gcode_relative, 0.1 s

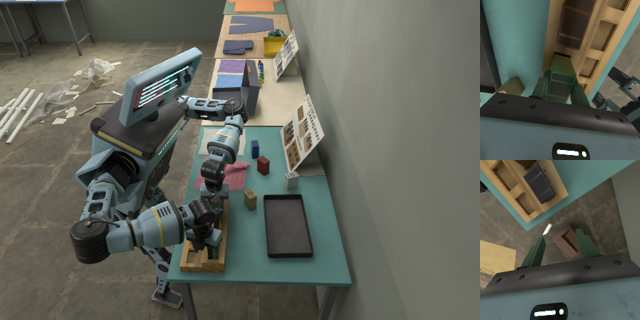R 436 -345 1006, -2 1 -100, 100 -8 -2, 60. L 378 -87 942, 1 1 -100, -97 -25 -1, 37. Base. Camera 754 -939 1975, -23 73 -64, 96 28 -2

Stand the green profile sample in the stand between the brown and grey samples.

T2 G91 G1 X0.2 Y0.5 Z-2.5 A0.0 B0.0 C0.0 S0.5
